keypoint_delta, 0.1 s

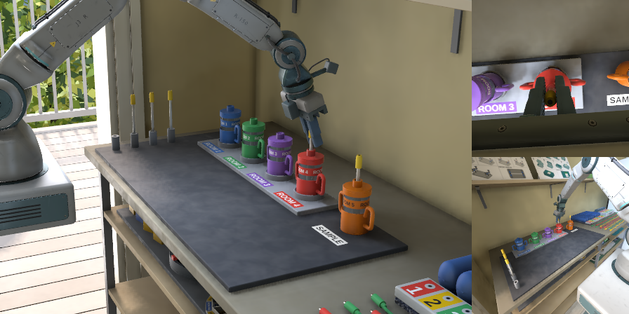R 180 498 1570, 31 94 14, 44 -1 -90, 12. Base. Camera 656, 0 33 95, 100 0 0

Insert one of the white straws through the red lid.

R500504499501500497497500505 B500500500
